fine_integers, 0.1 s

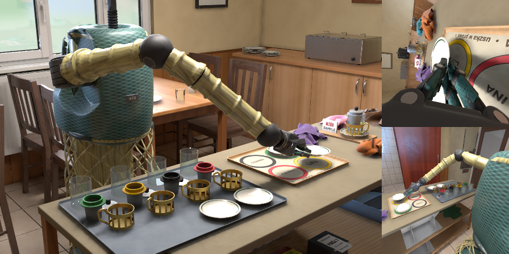R 756 437 66, -8 88 -47, 4 -47 -88, 5. Base. Camera 1912 -858 669, -79 54 -29, 56 83 -1
75623,43671,6572,-20620,-857,556,533,0,0,0

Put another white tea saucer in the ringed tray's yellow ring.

75590,43650,6168,-20576,-877,526,0,1,0,-2
